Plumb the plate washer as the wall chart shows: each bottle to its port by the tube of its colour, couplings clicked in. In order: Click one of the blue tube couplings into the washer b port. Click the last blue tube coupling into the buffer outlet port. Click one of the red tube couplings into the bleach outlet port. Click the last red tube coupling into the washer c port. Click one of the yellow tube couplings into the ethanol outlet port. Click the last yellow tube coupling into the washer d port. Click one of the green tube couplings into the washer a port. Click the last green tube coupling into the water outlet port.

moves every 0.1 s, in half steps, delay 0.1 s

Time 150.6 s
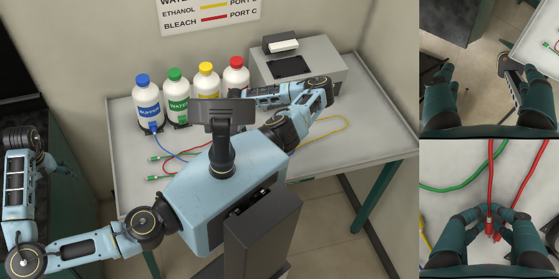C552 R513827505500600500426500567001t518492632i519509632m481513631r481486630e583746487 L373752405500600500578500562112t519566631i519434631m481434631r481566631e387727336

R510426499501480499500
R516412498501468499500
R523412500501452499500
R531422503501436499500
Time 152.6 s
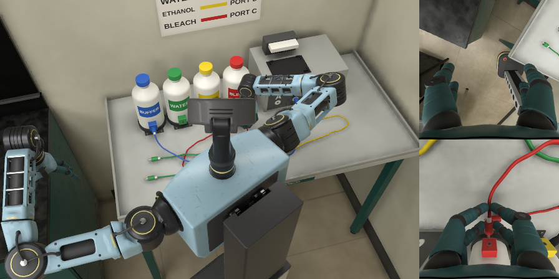C552 R526818516500600504403501476000t519492632i519508632m481513631r481486630e591738482 L373752405500600500578500562112t519566631i519434631m481434631r481566631e387727336

R497498520500496503500
R497498520
R497498520500498500500
R496498518
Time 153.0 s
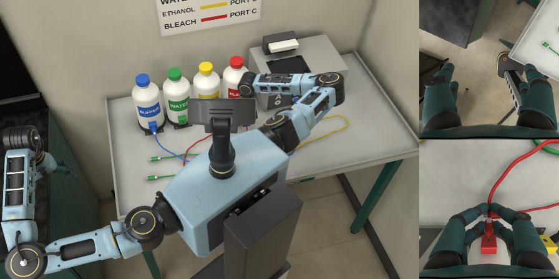C552 R525818520499600503403500474000t519492632i519508632m481513631r481486630e590739483 L373752405500600500578500562112t519566631i519434631m481434631r481566631e387727336

R496500518
R496500518
R497498520
R497498520
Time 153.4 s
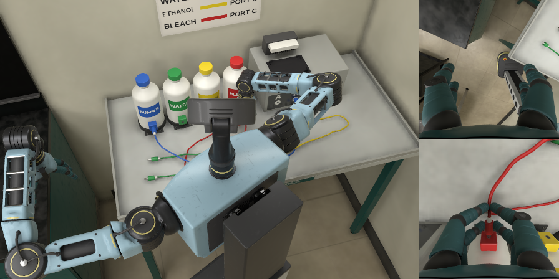C552 R524818523499600503404500474000t519492632i519508632m481513631r481487630e588740484 L373752405500600500578500562112t519566631i519434631m481434631r481566631e387727336

R494498523
R496500521
R496500524
R497502523
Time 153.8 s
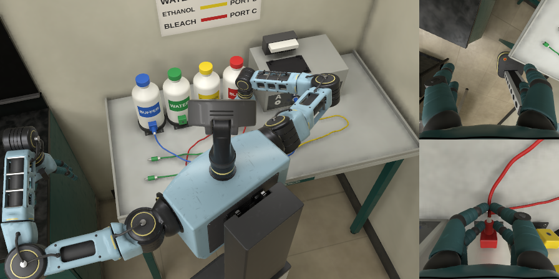C552 R524818524499600503403500474000t519492632i519508632m481513631r481487630e587741485 L373752404500600500578500562112t519566631i519434631m481434631r481566631e387727336

R497502520
hold
hold
hold
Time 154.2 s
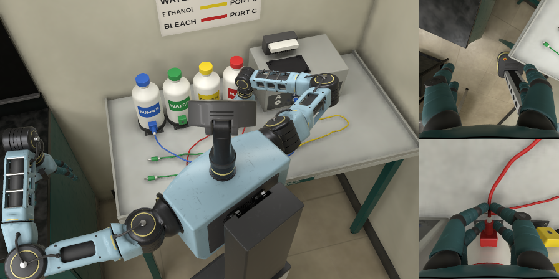C552 R524818525499600503404500474000t519492632i519508632m481513631r481487630e586742485 L373752404500600500578500562112t519566631i519434631m481434631r481566631e387727336

hold
R500502503
R504502493
R503502491
R503502491
hold
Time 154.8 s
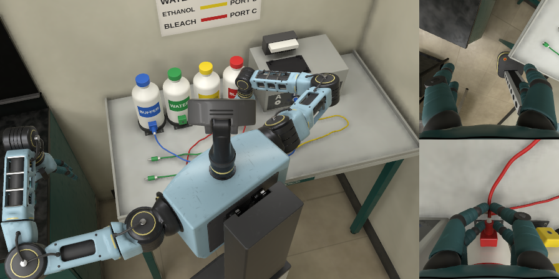C552 R524818525499600504404500474000t519492632i519508632m481513631r481486630e587741485 L373753405500600500578500562112t519566631i519434631m481434631r481566631e387727336

hold
hold
hold
R501500496t500530478i500458465m500460469r500540470
R501502499t500514490i500477484m500476486r500524487
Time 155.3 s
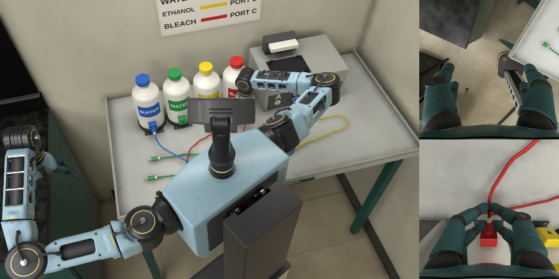C552 R524818525499600504403500474000t519492632i519508632m481513631r481487630e587741485 L373752405500600500578500562112t519566631i519434631m481434631r481566631e387727336

Rt500493498i500504497m500501498r500500498
R501500496t500485500i500515500m500510501r500490501
R503490489t500483501i500517501m500512501r500489501
R506476480t500488501i500515501m500512501r500489501
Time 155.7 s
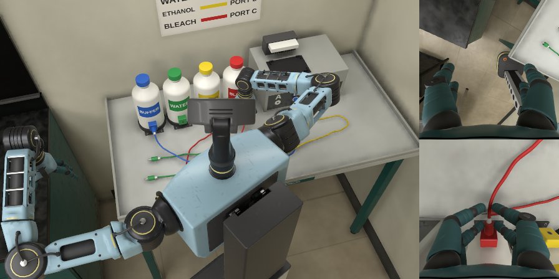C552 R524818524499600504403500474022t519480631i519518631m481520631r481480631e587741485 L373752405500600500578500562112t519566631i519434631m481434631r481566631e387727336

R507456467500506500500t500496500i500506500m500505500r500495500
R507442459500512500500i500501500m500501500r500499500
R503432458500526500500t500501500m500498500
R497430463497538500500r500502500
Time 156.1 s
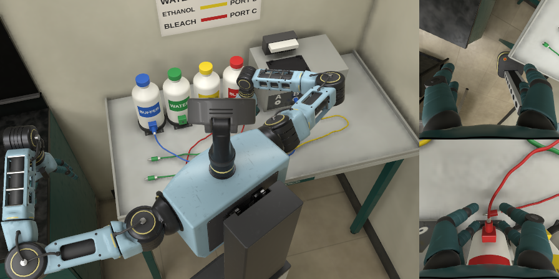C552 R525811520499600504403500478033t519475631i519524631m481525631r481475631e590738483 L373752405500600500578500562112t519566631i519434631m481434631r481566631e387727336

R487440476497554500500r500501500
R479452490497566500500
R472472500497576500500
R470486504496580501500
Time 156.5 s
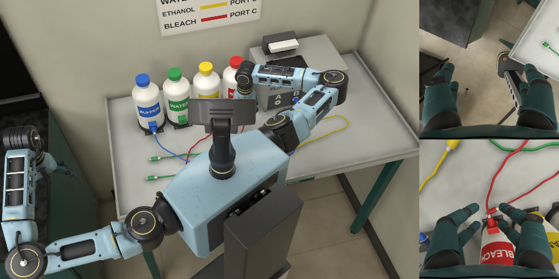C552 R522802516500600503400500508032t519476631i519524631m481523631r481476631e591736482 L373752405500600500578500562112t519566631i519434631m481434631r481566631e387727336

R468494507496582501500e469516526
R468500507496582501500e466514526
R468508510499584501500
R466518512499582501500
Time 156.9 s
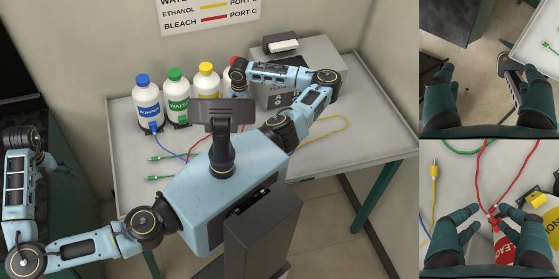C552 R516801518501600501418500557032t519476631i519524631m481523631r481476631e586739486 L373752405500600500578500562112t519566631i519434631m481434631r481566631e387727336

R469534514499578501500
R473546513499570501500
R480556511499558501500
R487558510501544501500
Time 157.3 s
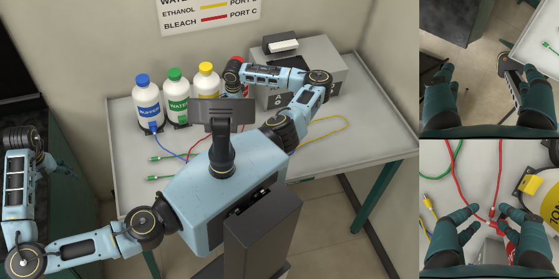C552 R512807520501600499445501583032t519476631i519524631m481523631r481476631e581742489 L373752405500600500578500562112t519566631i519434631m481434631r481566631e387727336

R493550510501528501500
R494536509501516501500
R497520506
R500510503
